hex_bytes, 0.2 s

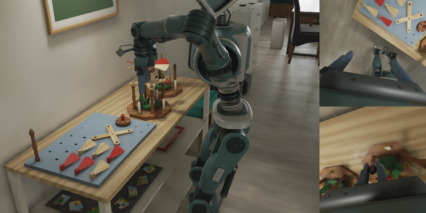R -90 693 2050, -14 99 8, 45 0 89, 20. L -72 455 1173, 0 100 0, 11 0 99, 110. Base. Camera 1613, -1 42 91, 100 3 0

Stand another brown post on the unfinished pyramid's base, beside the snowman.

800800806800800800B24800800800800800800000800800800
